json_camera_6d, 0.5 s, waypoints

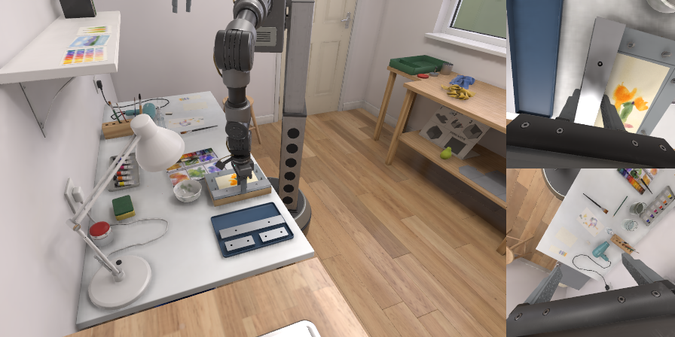R -342 -764 1426, -15 83 53, -33 47 -82, 110. L -43 71 1138, 0 82 57, -34 -54 77, 37. Base. Camera 769, 0 -82 -58
{"right": {"position": [-0.342, -0.764, 1.426], "rotation": [0.932, 0.300, -0.203, -0.329, 0.466, -0.821], "gripper": 0.110}, "left": {"position": [-0.043, 0.071, 1.138], "rotation": [-0.941, 0.196, -0.274, -0.337, -0.538, 0.773], "gripper": 0.037}, "base": [0.000, 0.000, 0.000]}

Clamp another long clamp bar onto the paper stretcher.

{"right": {"position": [-0.342, -0.763, 1.426], "rotation": [0.932, 0.299, -0.203, -0.329, 0.466, -0.821], "gripper": 0.110}, "left": {"position": [-0.044, 0.070, 1.138], "rotation": [-0.941, 0.198, -0.273, -0.337, -0.545, 0.767], "gripper": 0.050}, "base": [0.000, 0.000, 0.000]}
